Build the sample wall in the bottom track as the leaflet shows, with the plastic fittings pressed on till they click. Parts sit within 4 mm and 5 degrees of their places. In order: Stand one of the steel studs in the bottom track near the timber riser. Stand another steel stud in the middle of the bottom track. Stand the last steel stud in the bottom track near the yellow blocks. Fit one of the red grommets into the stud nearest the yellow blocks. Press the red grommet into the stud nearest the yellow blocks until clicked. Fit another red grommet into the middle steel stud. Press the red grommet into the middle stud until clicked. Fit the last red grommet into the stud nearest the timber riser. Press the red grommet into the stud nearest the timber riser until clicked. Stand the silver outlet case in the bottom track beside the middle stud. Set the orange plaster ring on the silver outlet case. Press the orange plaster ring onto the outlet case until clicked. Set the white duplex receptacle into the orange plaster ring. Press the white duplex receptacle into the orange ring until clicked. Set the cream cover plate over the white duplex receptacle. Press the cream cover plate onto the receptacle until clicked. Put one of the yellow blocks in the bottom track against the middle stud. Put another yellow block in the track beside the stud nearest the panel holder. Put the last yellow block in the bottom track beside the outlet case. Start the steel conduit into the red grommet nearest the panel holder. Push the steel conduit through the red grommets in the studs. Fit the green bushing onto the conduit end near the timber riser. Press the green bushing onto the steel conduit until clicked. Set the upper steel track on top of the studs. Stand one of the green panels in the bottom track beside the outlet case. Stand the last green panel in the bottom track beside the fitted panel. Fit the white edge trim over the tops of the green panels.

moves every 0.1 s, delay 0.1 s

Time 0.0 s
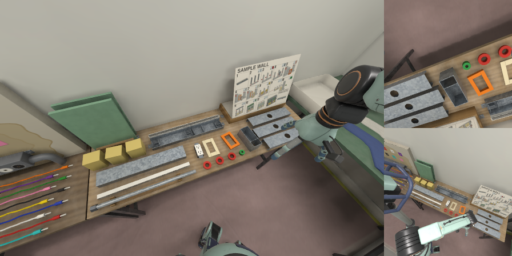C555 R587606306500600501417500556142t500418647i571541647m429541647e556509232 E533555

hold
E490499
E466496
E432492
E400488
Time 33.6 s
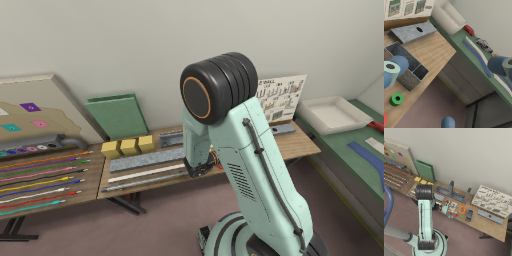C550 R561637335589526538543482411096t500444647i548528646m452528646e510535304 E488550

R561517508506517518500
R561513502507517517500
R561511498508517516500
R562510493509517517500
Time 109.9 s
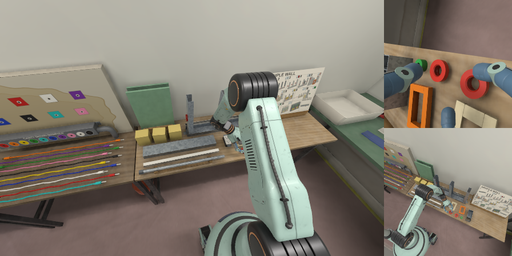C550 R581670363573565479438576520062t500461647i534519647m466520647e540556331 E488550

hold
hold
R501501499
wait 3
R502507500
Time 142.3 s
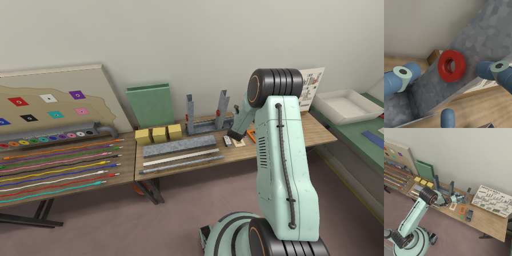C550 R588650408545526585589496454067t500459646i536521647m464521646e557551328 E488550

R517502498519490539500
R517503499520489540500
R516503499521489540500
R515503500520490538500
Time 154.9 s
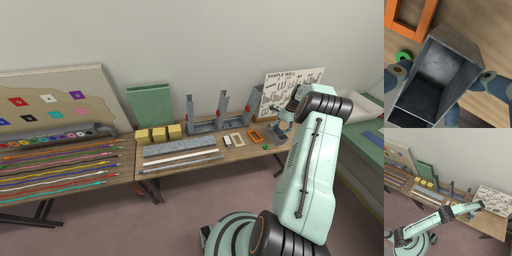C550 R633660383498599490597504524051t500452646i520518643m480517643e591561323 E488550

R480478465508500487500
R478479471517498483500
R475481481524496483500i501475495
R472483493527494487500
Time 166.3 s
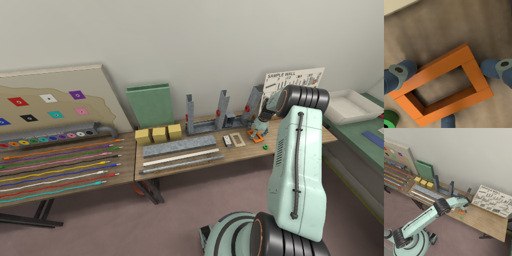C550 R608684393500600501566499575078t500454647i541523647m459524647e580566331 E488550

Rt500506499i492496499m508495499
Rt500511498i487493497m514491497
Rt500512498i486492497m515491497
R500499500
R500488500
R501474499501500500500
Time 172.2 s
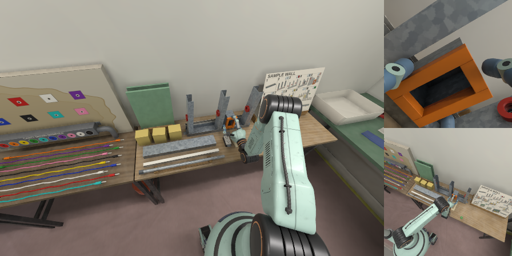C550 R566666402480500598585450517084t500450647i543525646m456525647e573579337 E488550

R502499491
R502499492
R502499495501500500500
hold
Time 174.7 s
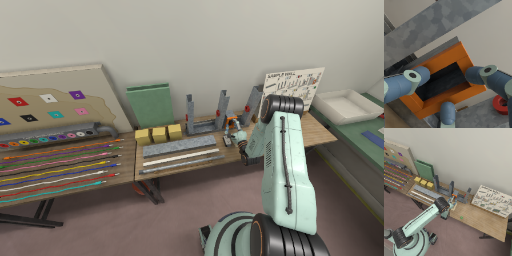C550 R567665400481499598585450516045t500469647i527515647m474515646e574579337 E488550

R498501512t500499500
R497501513
R497501515t500497501m497499501
R497501517
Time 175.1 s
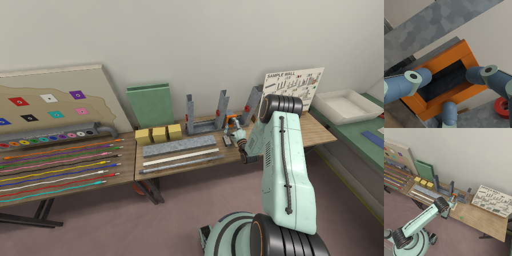C550 R566665403481500598585450516044t500471645i527516647m475517645e573578338 E488550

R497501518i498499500
R497501518t500501501i493496498m502496500
Rt500506499i488493495m508493498
Rt500508499i487493495m510491498
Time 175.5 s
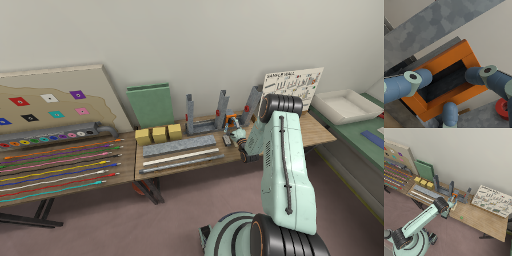C550 R566665404481501598585451517040t500472644i523513646m476517644e573578338 E488550

Rt500507499m509491498
Rt500504501i497498499
R502498515t500492505i513507505m489506504
R504497509t500490506
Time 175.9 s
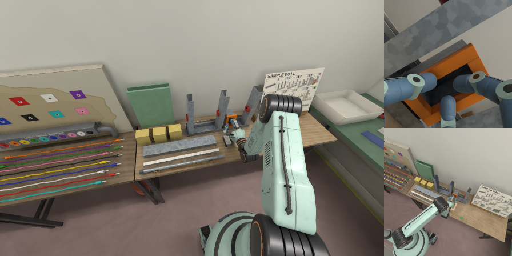C550 R565666404479502598585451519020t500478641i513508642m485509642e573578338 E488550

R504498502t500490507
R503499497t500489506i505503501m493505503
R503501490t500484504i507504500m488508502
R503501481t500482502i507504500m489507501
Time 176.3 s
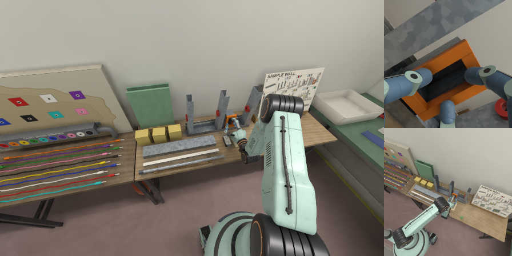C550 R566665401480500598585450517043t500471647i526515647m475514646e574578337 E488550

R505500475t500486500m493504500
R505500476t500500499m498501500
R504500480t500507498
R502500489
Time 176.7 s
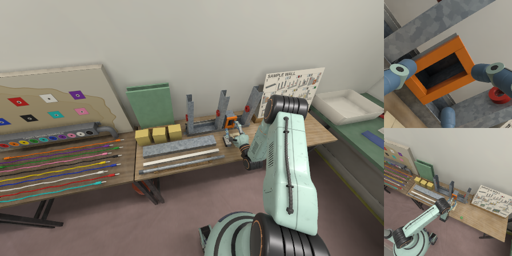C550 R568665392481499598585450516066t500453648i532519647m466520647e577579336 E488550

R501500496
Rm501500500
Rt500501500
R500499501499500499500t500505500i496498500m505497500
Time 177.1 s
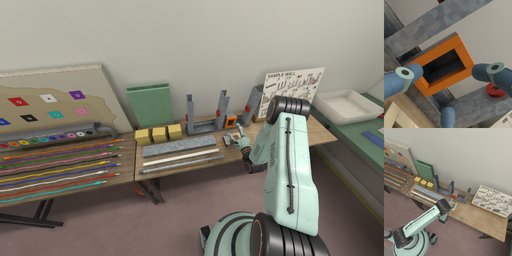C550 R569665389481499598585450516061t500461647i533519647m466519647e579579335 E488550

R497499500495500498500t500505500
R493498500490500496500t500502500i499499500m501499500
R488496498483500492500t500504499i495497499m505497499
R486493496477501489500t500501500i499499500m501499500
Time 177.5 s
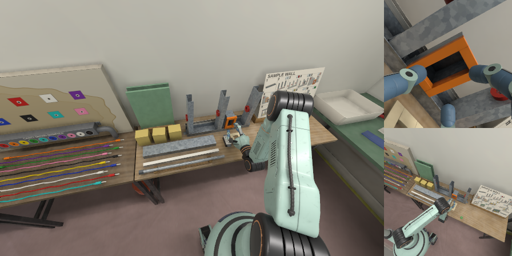C550 R566665389482515597582447523053t500465647i530517647m470517647e575568333 E488550

R487489494474502487500t500505499i494497498m506496498
R490486492472502485500t500500501i501500500m499500500
R495485492472503486500m499501500
R499484493471505488500t500499500
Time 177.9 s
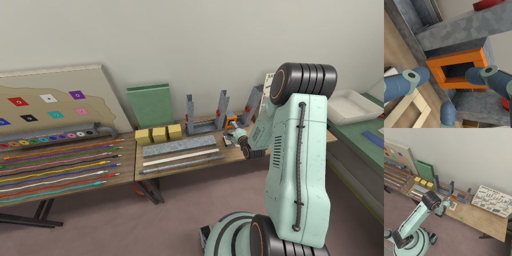C550 R562661386490549586573445540046t500468647i527515646m473515646e565547325 E488550

R501489495470506490500
R502496496469507493500
R499506497469507498500
R497513498468507501500
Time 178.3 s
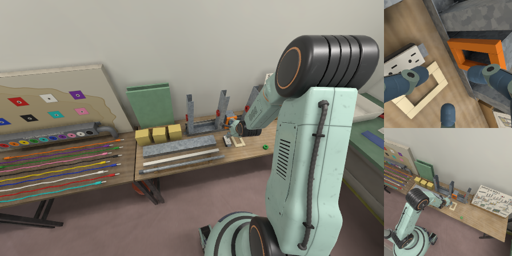C550 R562659383504582557571457555049t500468646i529516646m472516646e555529310 E488550

R495520501469507503500
R491523503472505506500
R491521504478504506500
R494515505485503504500
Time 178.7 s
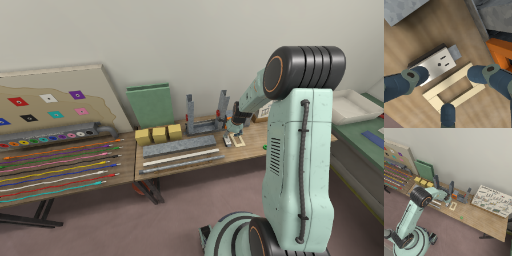C550 R559668382501598518578488561049t500467646i529516646m472516646e553535317 E488550

R497508503493501502500
R499503500498500501500
hold
hold
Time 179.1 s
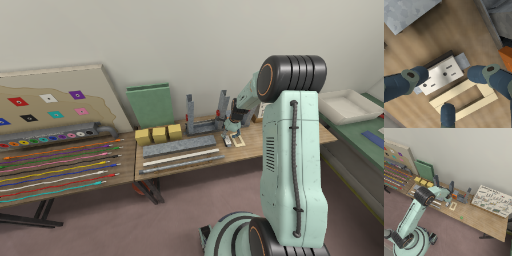C550 R558671383499600508580496560049t500467646i529516646m472516646e553542322 E488550

R501507500
R501514500
R501516500
R500516501
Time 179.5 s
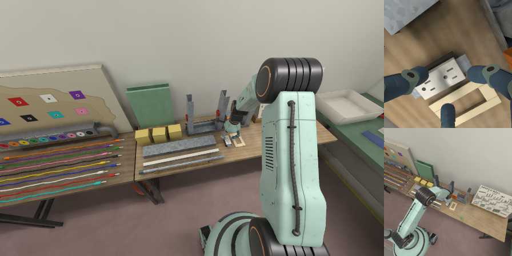C550 R558675383499600508580496560049t500467646i529516646m472516646e553545324 E488550

R500513501
R500511500
R500507500
Rt500504500i496498500m504498500
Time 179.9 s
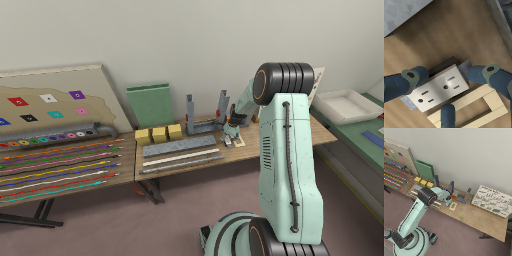C550 R558680383499600508580496560049t500467646i529516646m472516646e554547326 E488550

R500501500
R500501499t500504500
Rt500504500i496498500m504498500
R500501500t500504500m504498500
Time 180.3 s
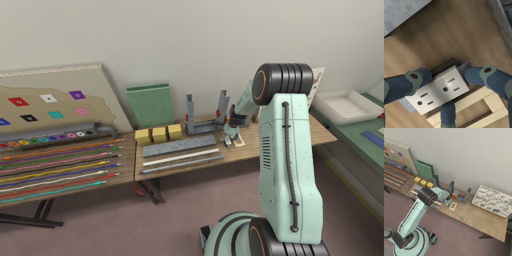C550 R558680383499600509580496560042t500472646i526515646m475515646e554548327 E488550

Rt500504500i496498500
Rt500499500i496498500m499500500
Rm499500500
Rt500504498i496498498m505497498
R500499499t500510497i491495496m511494496
R500488499t500513496i487493494m515491494
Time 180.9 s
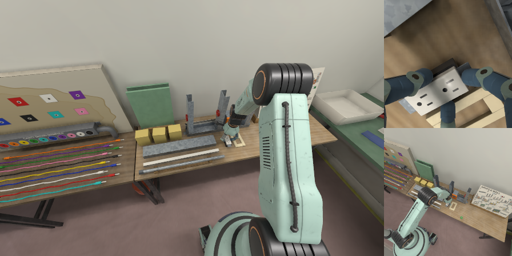C550 R558680383499600509580496560036t500473646i522513646m477513646e554548326 E488550

R500473499
R502462496503500499500
R506455491508500498500
R513447489517501496500t500510496
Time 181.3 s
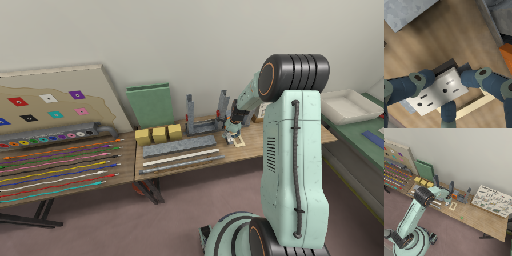C550 R559665381500599515579491560034t500475646i521512645m478514646e553536317 E488550

R519447490525501494500
R521456495531500493500
R520471502534499494500
R515493507536497497500
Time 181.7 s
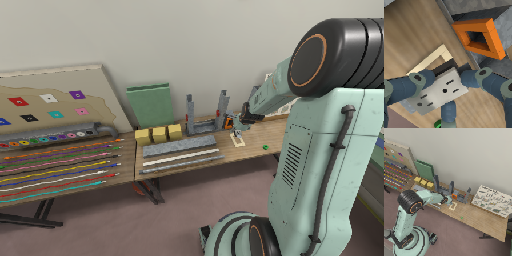C550 R567647380508587549578463551034t500475646i521512645m478513646e553523302 E488550

R509512510537495501500
R501529511535494506500
R496539511534494510500
R495538510534495512500
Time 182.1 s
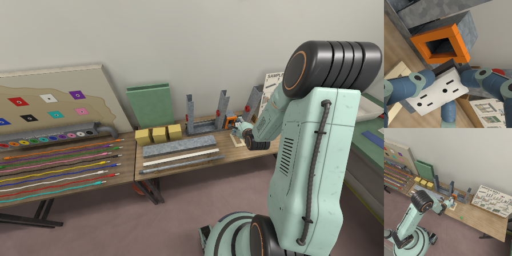C550 R569655386499545589578444529033t500475646i521512645m478513646e564541320 E488550

R497533509534496513500
R499523506529497511500
R500515504524498508500
R500508507516499505500
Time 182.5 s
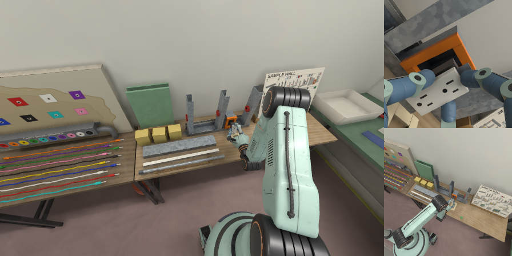C550 R568664389491503600585448509033t500475646i520512645m478513646e572576336 E488550

R499504512508499503500t500508497i492495497m512492495
R499501510t500507498i494497498m509493496
R499501504501500500500
hold
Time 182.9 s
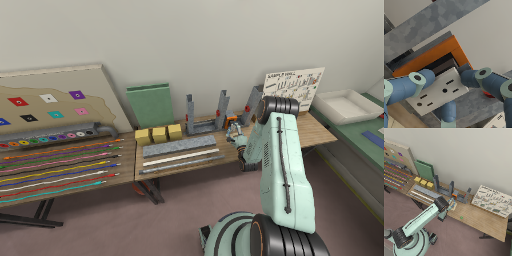C550 R568664392490495599586450506034t500475646i521512646m478513646e572581338 E488550

Rt500508497i493496497m510493495
Rt500510496i491495496m512492494
R499501502t500511496i489494496m514491494
R497501504500500501500
R497501505i490494496
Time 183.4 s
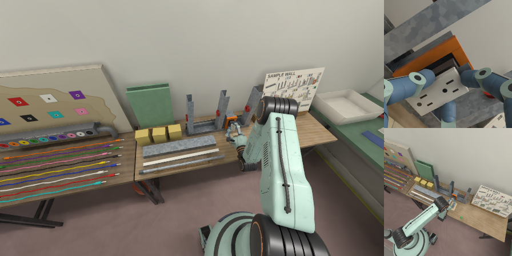C550 R567665393490495599587450506034t500475646i520512646m478513646e571581338 E488550

R498500505
R499500504500499500500
R500499503500498500500
R501500504502495500500
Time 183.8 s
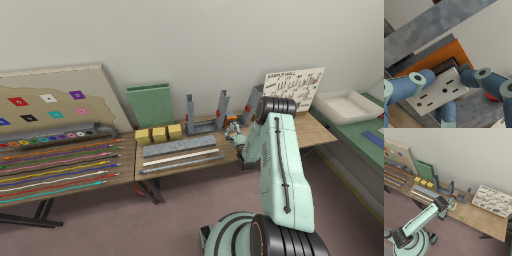C550 R566665395489495599587451507033t500475646i520512646m478513646e571581338 E488550

R502501506503492500500
R501501507502494500500
R500500507
R499500506
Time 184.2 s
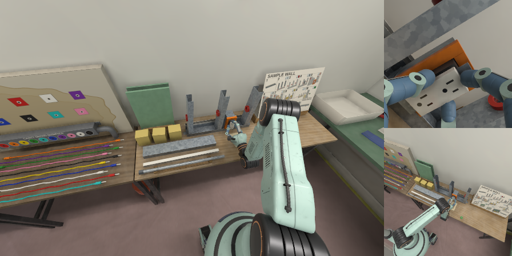C550 R567665398481492598586450512033t500475646i521512646m478513646e575583337 E488550

R499500505
R499500503
hold
hold
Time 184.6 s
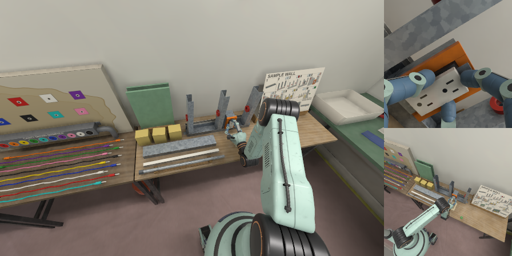C550 R566665399481492598586450512033t500475646i521512646m478513646e574583337 E488550

R500500500t500508497i492496497m511492495
Rt500503499i497498499m504497498
Rt500499500i501500500m499500500
Rt500497500i503501500m497502500
Rt500496500i504502500m497502500
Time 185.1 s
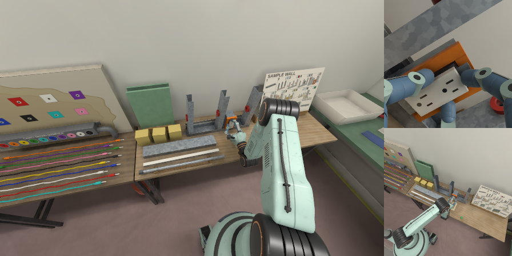C550 R566665399481492598586450512036t500473647i522513646m477514647e574583337 E488550

Ri503502500
hold
hold
R500501500
R501503497498501500500
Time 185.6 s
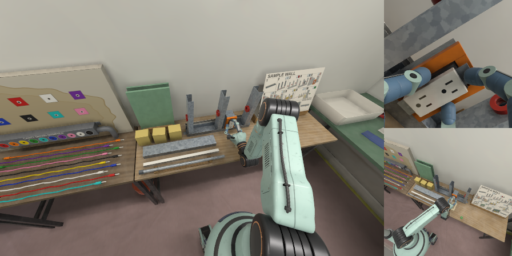C550 R566665399481492598586450512043t500470647i525514646m474515647e574583338 E488550

R501505493496501499500
R501506492495501499500
R502506493496501499500t500499500i501501500m499500500
R501503495497500499500i502501500
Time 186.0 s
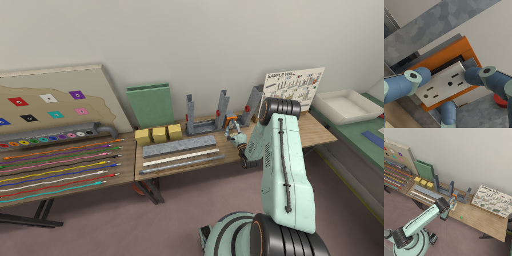C550 R567668396483498599586450514044t500470647i525515646m474515647e575582337 E488550

hold
R500500500500500500500
Rt500505500i497498500m504498500
Rt500512500i491494500m510494500
